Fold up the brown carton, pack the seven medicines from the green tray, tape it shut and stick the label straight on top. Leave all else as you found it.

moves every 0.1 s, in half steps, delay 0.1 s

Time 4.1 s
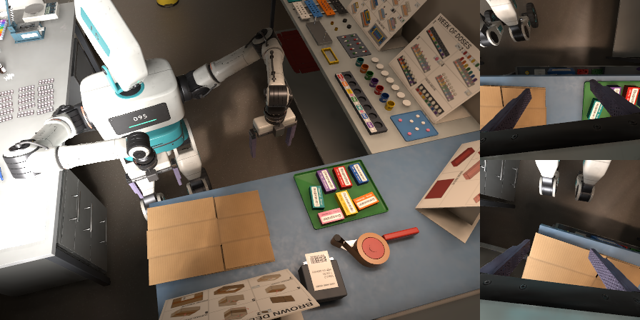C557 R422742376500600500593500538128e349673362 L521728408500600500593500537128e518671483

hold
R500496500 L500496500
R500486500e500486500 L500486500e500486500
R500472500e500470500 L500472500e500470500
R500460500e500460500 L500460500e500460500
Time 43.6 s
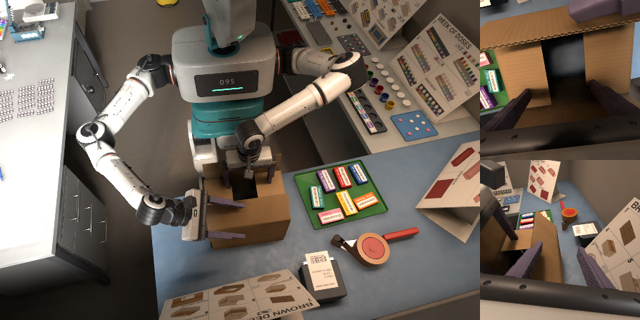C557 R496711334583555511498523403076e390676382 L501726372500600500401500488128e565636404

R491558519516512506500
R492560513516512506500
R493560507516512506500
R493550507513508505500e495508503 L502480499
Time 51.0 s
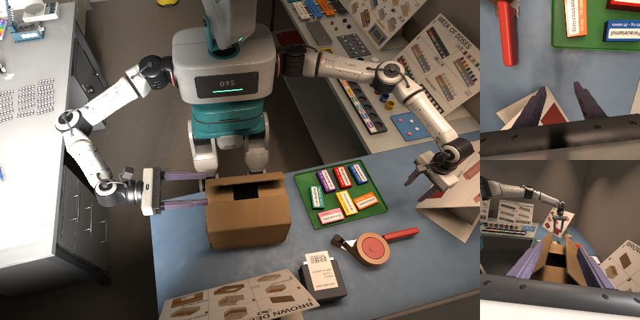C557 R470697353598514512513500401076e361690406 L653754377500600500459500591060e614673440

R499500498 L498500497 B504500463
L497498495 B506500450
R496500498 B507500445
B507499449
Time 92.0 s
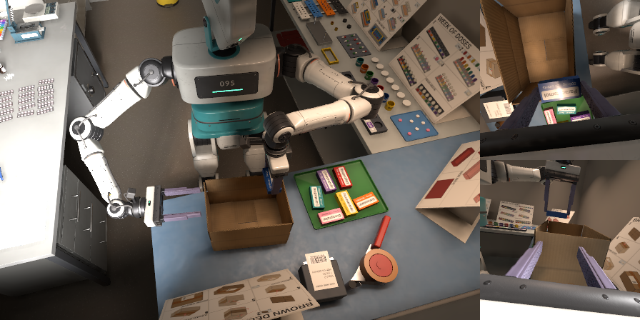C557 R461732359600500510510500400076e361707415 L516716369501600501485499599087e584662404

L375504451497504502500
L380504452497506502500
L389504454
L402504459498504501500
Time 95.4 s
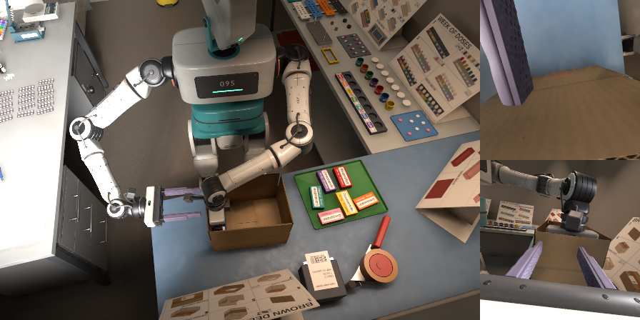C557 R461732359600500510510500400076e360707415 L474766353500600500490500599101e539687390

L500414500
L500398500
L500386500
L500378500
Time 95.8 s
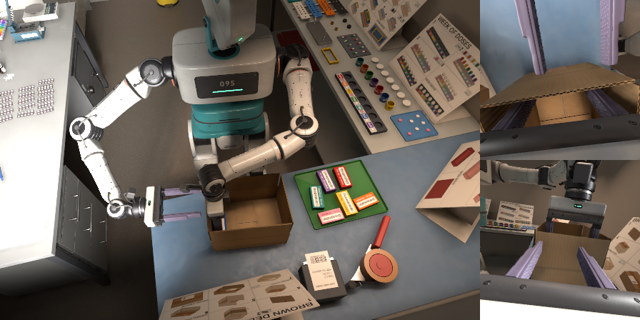C557 R461732359600500510510500400076e361707415 L474746353500600500490500599101e540678389

L501374502
L511382505
L552424515
L596468528500502500500
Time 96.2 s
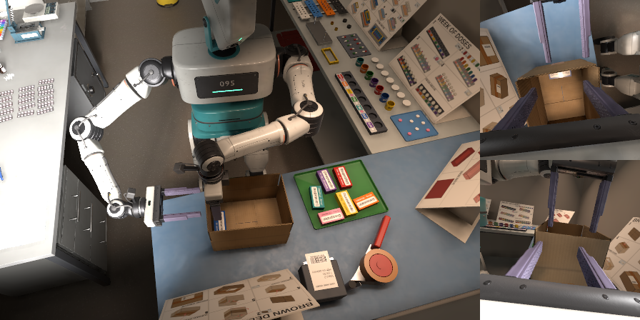C557 R461732359600500510510500400076e361707415 L476721354500600500490500599101e541664390

L620492535
L624498537502502499500
L623502538503504498500
L623502538
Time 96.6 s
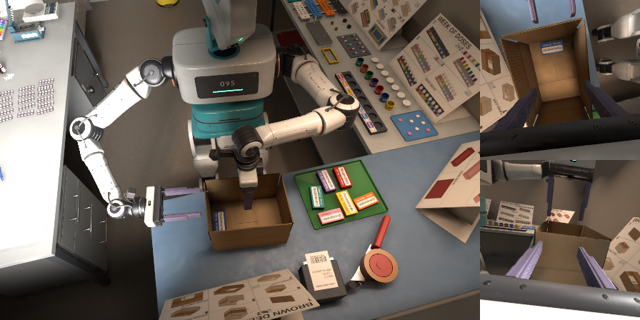C557 R461732359600500510510500400076e361707415 L502718361500600499491501600101e565662394

L624500537503502500500
L624500537503504500500
L624502537502504499500
L621508537e584508580
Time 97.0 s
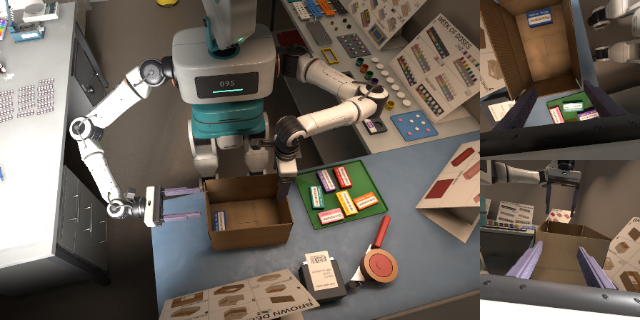C557 R461732359600500510510500400076e360707415 L528718369499600499494501600101e589665406

L616530536502502499500
L604556532502504499500
L583586524
L563604519502502499500
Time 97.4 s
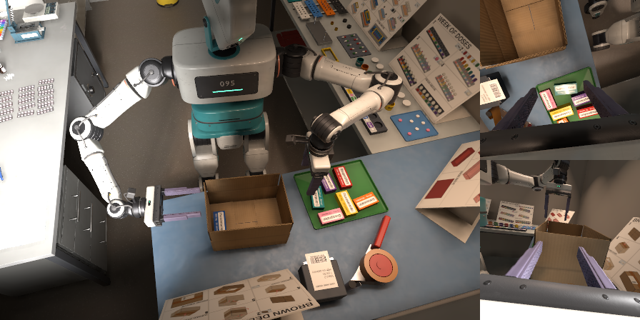C557 R461732359600500510510500400076e360707415 L552726376499600499496501600101e606670424

L548606515
L541598513499502498500
L531584510499502498500
L522568507
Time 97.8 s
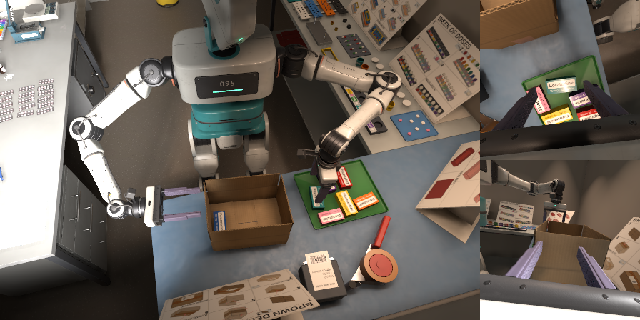C557 R461732359600500510510500400076e360707415 L563749379500600500498500600101e612679435

L513538501
L506512501500500500500
hold
hold
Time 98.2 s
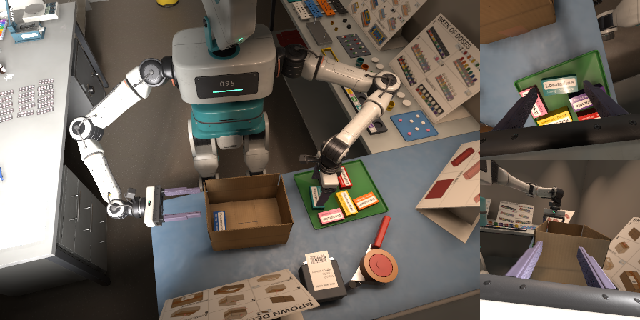C557 R461732359600500510510500400076e360707415 L565756379500600500498500600101e613682437

L499514498
L498532497e496500491
L499542498e496504491
L499542498e498512497
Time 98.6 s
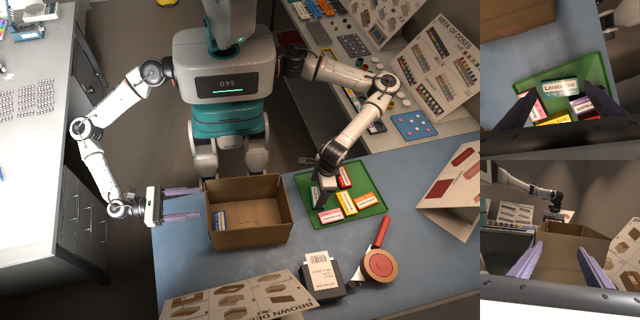C557 R461732359600500510510500400076e360707415 L565760379500600500498500600101e612682436

L500538500
L501532502
L500518500
hold
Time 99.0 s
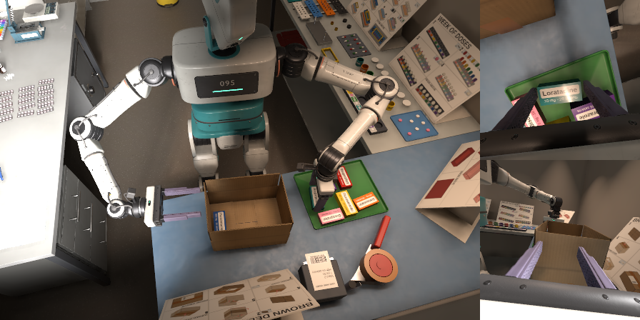C557 R461732359600500510510500400076e361707415 L565768379500600500498500600101e612684436

L500500500
hold
hold
hold
L500500500500500500497
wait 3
L500500500500500500497
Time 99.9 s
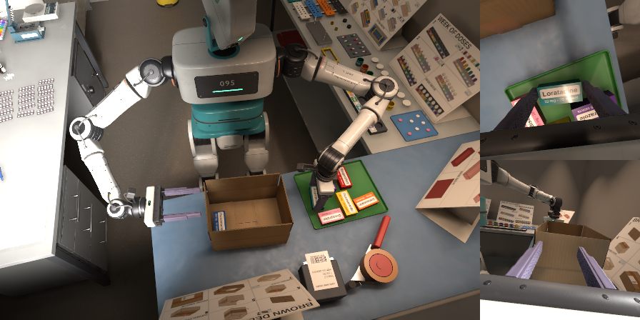C557 R461732359600500510510500400076e361707415 L565768379500600500498500600098e612685436

hold
L500500500500500500497
hold
L498500501500500500497
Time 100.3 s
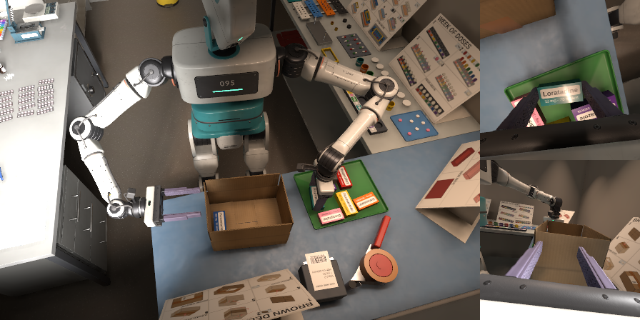C557 R461732359600500510510500400076e361707415 L565768379500600500498500600092e612685436

hold
L500484500
L500456500
L496428498
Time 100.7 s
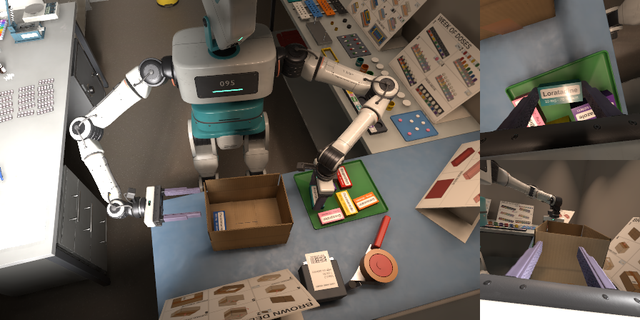C557 R461732359600500510510500400076e361707415 L565765379500600500498500600091e612684436

L489408495
L478396493
L466388490500498500500
L458386486502496499500e481460459
